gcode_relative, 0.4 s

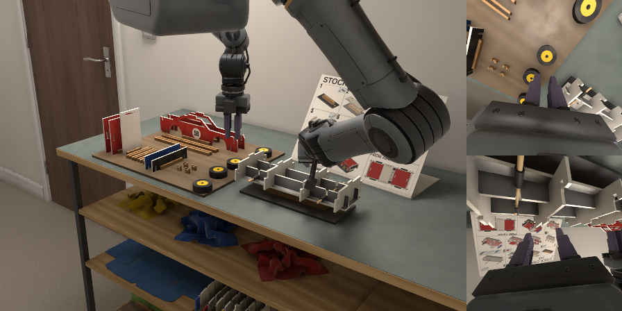R 393 38 132, 53 62 -58, -78 62 -6, 46. L 306 344 128, -1 0 -100, 74 -68 0, 18. Base. Camera -360 -893 610, 44 82 -37, 88 -47 0

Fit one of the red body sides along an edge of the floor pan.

T1 G91 G1 X1.8 Y-4.6 Z-0.3 A-3.6 B1.7 C15.3 S46.3
T2 G91 G1 X1.4 Y75.5 Z5.2 A0.1 B-0.3 C16.1 S18.4
